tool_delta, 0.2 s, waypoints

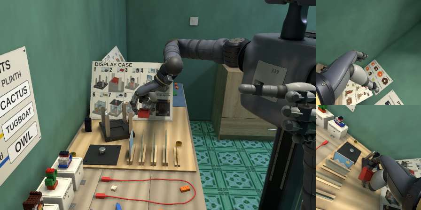R -44 446 955, -4 100 0, -100 -4 4, 41, tips 15 19 124, 24 76 125, 6 75 125, -10 42 56, -22 42 51. L 155 127 336, -98 -14 -12, -15 21 97, 96, tips 15 12 123, 21 -106 124, 4 -106 125, -13 -107 122, -28 -104 102. Base. Camera 608, 1 40 92, 100 -3 0

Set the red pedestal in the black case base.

R490520490500499518485t501516497i498492499m500491498r500500500l501499501 L500500500 B500500500
